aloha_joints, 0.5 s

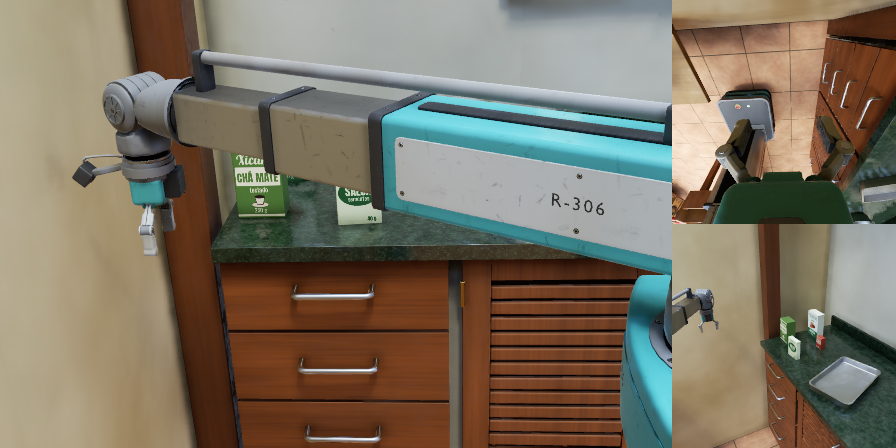R joints 33 127 130 0 -90 -33, 669 -400 1044, 0 0 -100, 0 -100 0, 70. Torso joints 740. Camera 305 578 1491, 11 -91 -39, -99 -10 -6
[0.574, 0.127, 0.130, 0.000, -1.571, -0.574, 1.00, 0.740]

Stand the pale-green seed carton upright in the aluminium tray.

[0.686, 0.131, 0.133, 0.001, -1.571, -0.707, 1.00, 0.740]
